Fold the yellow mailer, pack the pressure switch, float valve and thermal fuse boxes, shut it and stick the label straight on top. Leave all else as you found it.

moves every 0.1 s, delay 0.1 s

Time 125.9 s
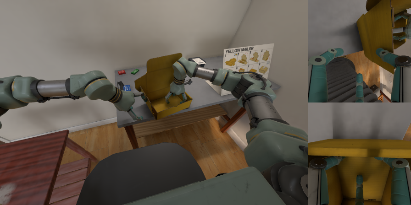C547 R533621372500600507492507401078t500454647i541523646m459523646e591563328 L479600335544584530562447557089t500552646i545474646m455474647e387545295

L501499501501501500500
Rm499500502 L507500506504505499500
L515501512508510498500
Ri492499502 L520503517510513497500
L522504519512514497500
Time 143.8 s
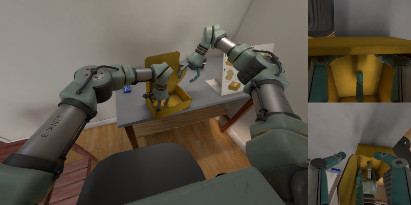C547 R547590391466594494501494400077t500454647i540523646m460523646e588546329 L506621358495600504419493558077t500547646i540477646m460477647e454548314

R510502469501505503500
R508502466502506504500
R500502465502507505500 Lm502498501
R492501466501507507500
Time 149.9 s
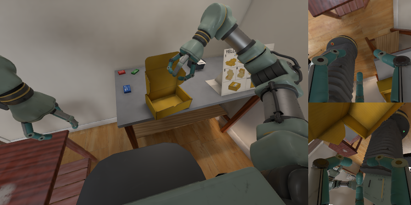C547 R520562347445578469552502415038t500473632i524513633m477513633e599548324 L410584300503600502456499590077t500547646i540477646m459477647e360527250

L467498487498505503500e494503477
hold
hold
hold
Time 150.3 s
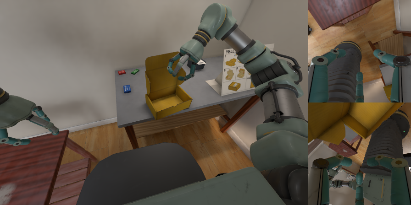C547 R520562348445578469552502415038t500473632i524513633m477513633e599548324 L399584296501600500462500592077t500547646i540477646m459477647e357529240

hold
hold
hold
R501499498 L501499498
L501498498
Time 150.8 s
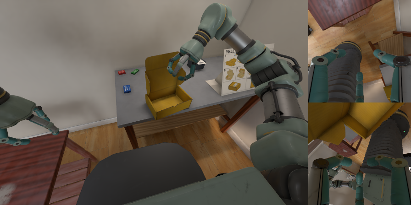C547 R520562347445578469552502415038t500473632i524513633m477513633e599548324 L399584296500600500462500592077t500547646i540477646m459477647e357528240

hold
hold
L500499499
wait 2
B506495491
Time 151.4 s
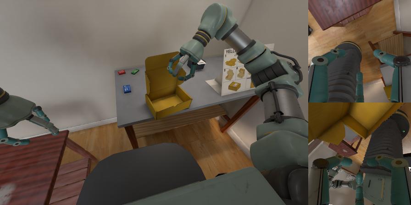C547 R520562347445578469552502415038t500473632i524513633m477513633e599548324 L399584296500600500462500592077t500547646i540477646m459477647e357528240

B518487475
B531476456
B541468442
B546463433
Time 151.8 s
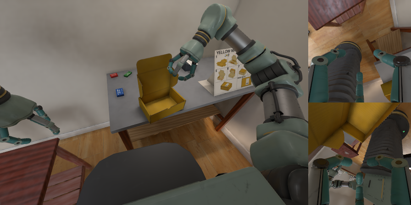C547 R521562349446578469552502415038t500473632i524513633m477513633e600548325 L400584298500600500462500592077t500547646i540477646m459477647e359528243

B546464433
B540468441
B530476456
B517487474
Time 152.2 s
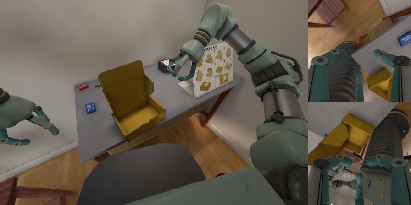C547 R520562346445577468552502415038t500473632i524513633m477513633e598548321 L399583295500600499462501592077t500547646i540477646m459477647e356528237

hold
hold
hold
hold
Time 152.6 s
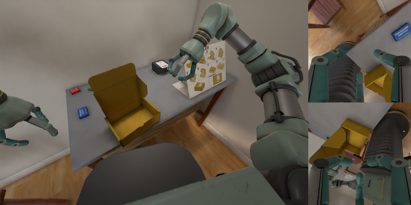C547 R520561347445578469552503415038t500473632i524513633m477513633e600548324 L399584296500600500462500592077t500547646i540477646m459477647e357529240

hold
hold
hold
hold
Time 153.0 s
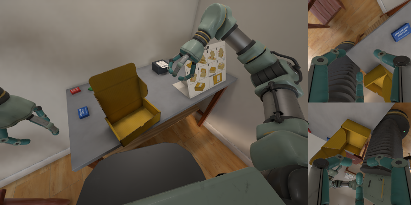C547 R520562347445578469552502415038t500473632i524513633m477513633e599548323 L399584296500600500462500592077t500547646i540477646m459477647e357528239

hold
hold
hold
R497498499
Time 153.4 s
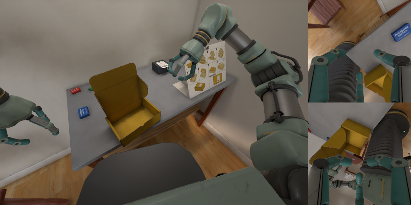C547 R520562347445578469552502415038t500473632i524513633m477513633e599548324 L399584296500600500462500592077t500547646i540477646m459477647e357529240

R479490497
R458481495499499501500
R441475494499498501500
R436474494499498501500t500501500i499500500
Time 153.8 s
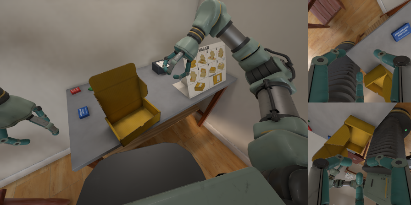C547 R512558347445577468552502415038t500473632i524513633m477513633e594547326 L399583296500600500462500592077t500547646i540477646m459477647e357528240

R436475496499498501500t500503499i496498498m503498498
R439477499499498501500t500501500i499500500m500499500
R445484510498495500500t500502499i497498498m504498498
R451492521498492499500t500503501i498499501m502499501
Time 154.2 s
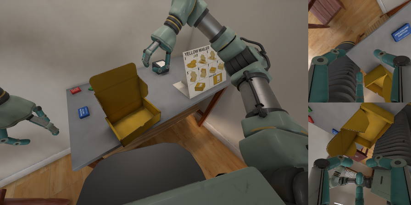C547 R490550346446576465555501416035t500475632i522513632m478512632e576541334 L399584296500600500462500592077t500547646i540477646m459477647e357528240

R455499528498491498500t500504501i497498501m504498501
R458502528499491498500i497498501
R467509515500494499500t500504500i496498500m504498500
R476516499t500499500i499500500m501500500
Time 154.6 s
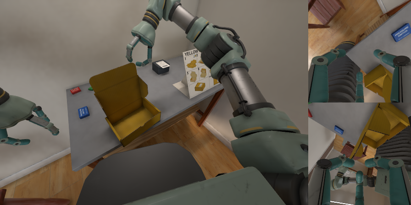C547 R473550356453577457565497424026t500479633i518510632m482510633e548531335 L399584296500600500462500592077t500547646i540477646m459477647e357528239

R484523487t500504497i494497496m506496496
R487525483t500501500i499499500m501499500
R486526484t500504498i495497497m505497497
R485525484t500508496i490494494m510494494
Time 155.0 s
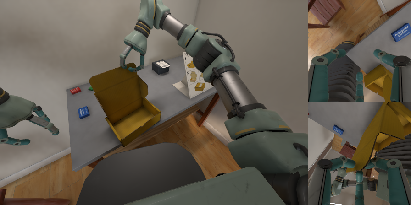C547 R467559352452577457565497424020t500481632i515509631m485508631e547539337 L399583296500600500462500592077t500547646i540477646m459477647e357528240

R489518488t500501500i499499500m501500500
Rt500498502i504502503m496502503
hold
Rt500501502i500500503m500500503
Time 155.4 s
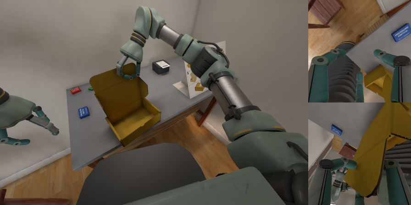C547 R464564349452577457565497424016t500483632i513508631m487508631e547543337 L399584296500600500462500592077t500547646i540477646m459477647e358529240

R502499499t500505501m503498501
R501499499t500506500
Rt500505500i496498500m505498500
Rt500505500i495497500m504498500
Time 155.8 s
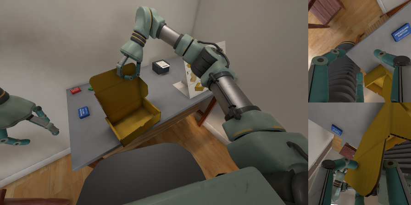C547 R464564349452577457565498424011t500487633i512507633m488507633e547543337 L399584296500600500462500592077t500547646i540477646m459477647e357528240

Rt500504500m504498500
Rt500499500i495497500
Ri495497499m500500499
Rt500501499i497498499m501499499
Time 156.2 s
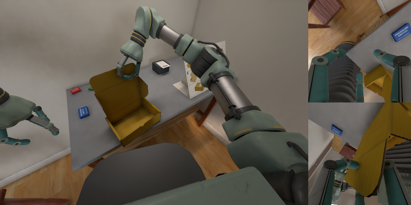C547 R464563349452577457565497424005t500488633i507505634m492505633e547543337 L399584296500600500462500592077t500547646i540477646m459477647e357528240

Rt500509495i492495492m509494493
Rt500516489i485490484m517490485
Rt500520484i479486475m522487476
Ri479487477m521487478
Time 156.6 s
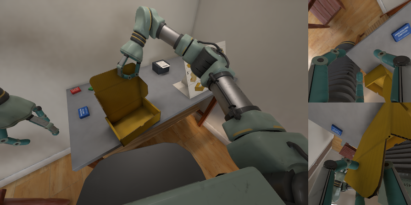C547 R464564349452577457565497424000t500490632i505505632m494505631e547543337 L399584296500600500462500592077t500547646i540477646m459477647e357528240

Ri479486477
Rt500518485
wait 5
R503499499
hold
hold
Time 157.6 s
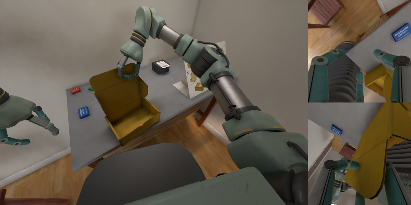C547 R464564349452577457565497424000t500491632i505505632m494505631e547543337 L399584296500600500462500592077t500547646i540477646m459477647e357528240

hold
R504502497506501505500
R506504495512502510500
R508505493517502515500e534532502
R508506494518501516500
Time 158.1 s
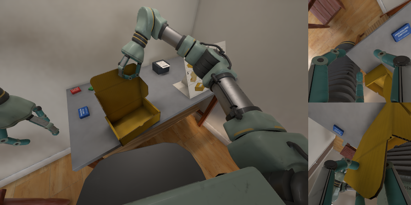C547 R464564349448577462564505423000t500491632i505505632m494505631e551545338 L399584296500600500462500592077t500547646i540477646m459477647e358528240

R506506495519500516500
R505507497519500515500m521486478
R505507497519500515500i480486478
R505508496518500515500
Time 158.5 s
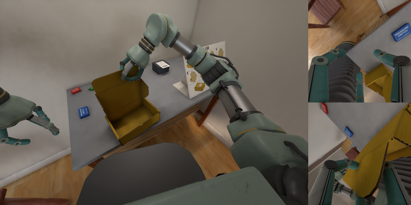C547 R466564347434572479560534427000t500490633i504505631m494505631e562555338 L399584296500600500462500592077t500547646i540477646m459477647e357529240

R505509496518501516500t500519484i481486478
R505509496518501516500
R504510497518500516500
R504510497518500516500
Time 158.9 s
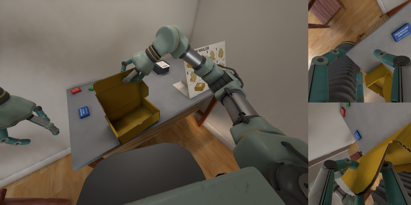C547 R467565346420560496550562439000t500489633i504505631m493504631e573567335 L399584296500600500462500592077t500547646i540477646m459477647e357529240

R503511498518500515500
R503512498518500516500
R503512498518500515500
R503513498518500516500i482487480
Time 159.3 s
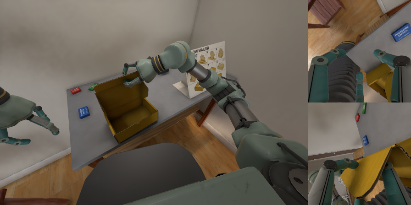C547 R467566346411544507537582456000t500489633i504504631m493504631e579579330 L399584297500600500462500592077t500547646i540477646m459477647e357529241

R503512499518501515500
R503512499518500516500i481487478
R502512500518500515500
R502512500518500516500
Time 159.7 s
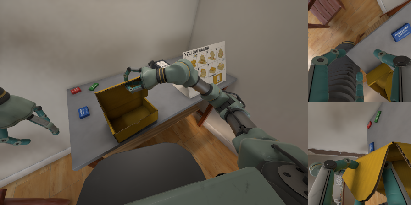C547 R467568345404524515520595475000t500489633i504504631m494504631e583592323 L399584297500600500462500592077t500547646i540477646m459477647e357529241

R502512500519501515500
R502511500517501515500
R502509500512500510500
R501506501505500505500
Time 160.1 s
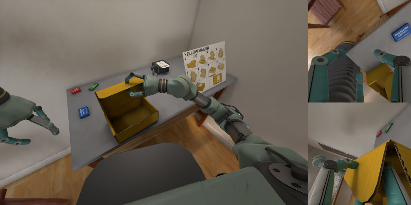C547 R468570345402503519503600497000t500489633i504504631m494504631e584603315 L399584297500600500462500592077t500547646i540477646m459477647e357529240

R501501501495500496500
R501497501487500490500
R501494501483500486500
R501493501481500485500t500520483
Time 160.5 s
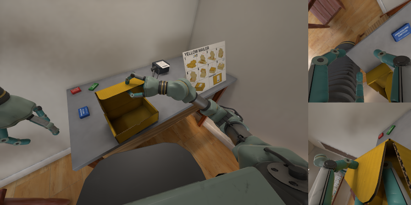C547 R468570345402506519505600494000t500489633i505504632m494504631e584601317 L399584297500600500462500592077t500547646i540477646m459477647e357529240

R500493505482500485500
R499493509484500486500
R498494518487501489500
R496495525490502492500
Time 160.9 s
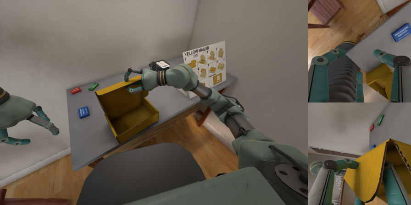C547 R467568347405528515523593472000t500489633i505504632m494504631e581587326 L399584296500600500462500592077t500547646i540477646m459477647e357529240

R495496531492503494500
R494496533493502494500
R495496533493502494500
R495495533492502494500
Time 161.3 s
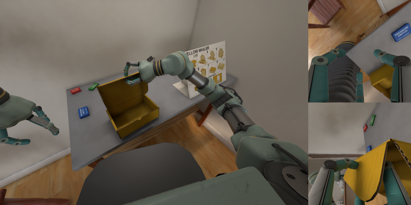C547 R465567358408538514530587461000t500489633i505504632m494504631e576580330 L399584296500600500462500592077t500547646i540477646m459477647e357529240

R495495532493503495500
R494495532493503495500
R494496532493503495500
R494496533493503494500
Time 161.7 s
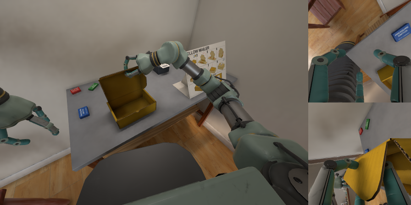C547 R464567368411544512534582453000t500490633i505504632m494504631e571575333 L399584296500600500462500592077t500547646i540477646m459477647e357529240

R495496533493503494500
R495496533493503495500
R495496533492503495500
R494496532492503495500
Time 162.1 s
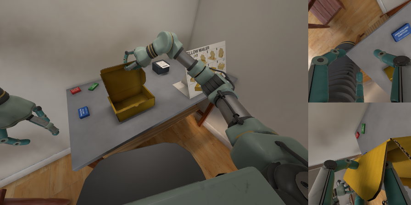C547 R462566380415551511538574445000t500490633i505504632m494504632e563567336 L399584296500600500462500592077t500547646i540477646m459477647e357529240

R494496532493503494500
R495496530493503495500t500515488i484490484m516490484
R498497521t500506496i494496495m506496495
Rt500499500i501500500m499500500
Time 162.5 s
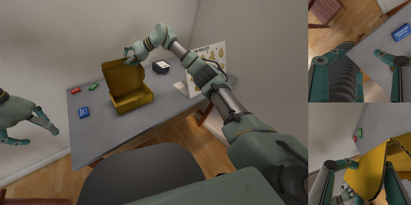C547 R459566391419558508541566437000t500490633i505504632m494504632e552557338 L399584296500600500462500592077t500547646i540477646m459477647e357528239

Rt500498500i502501500m498501500
R502498499t500496500i502502500m497502500
Rt500496500i503502500m497502500
Rt500488500i511506500m489506500
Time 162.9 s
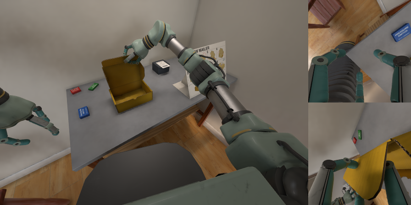C547 R459565394419558507541564435006t500487633i507506632m492506632e549555338 L399584296500600500462500592077t500547646i540477646m459477647e357528240

Rt500482500i519509500m483509500
Rt500481505i523512507m478512507
Rt500486506i517509507
hold
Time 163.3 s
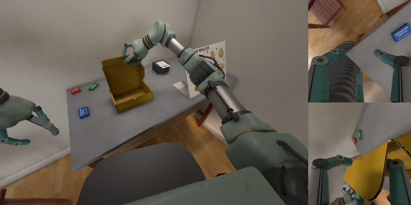C547 R459565394419559508541564435046t500468636i526515636m474515635e549555338 L399584296500600500462500592077t500547646i540477646m459477647e357528239

hold
hold
Ri501500500
hold
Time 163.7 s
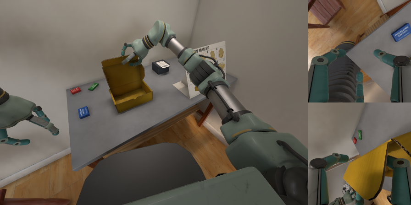C547 R459565394419559508541564435058t500463640i532519639m468519639e549555338 L399584296500600500462500592077t500547646i540477646m459477647e357528239

hold
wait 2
R502498499
R507494498
R514489497
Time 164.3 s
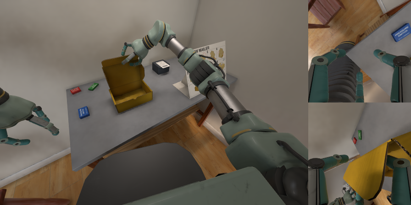C547 R459565394419559508541564435059t500463639i532519639m468519639e549554338 L399584296500600500462500592077t500547646i540477646m459477647e357529239

R524482497
R531478496
R535474496
R536474495
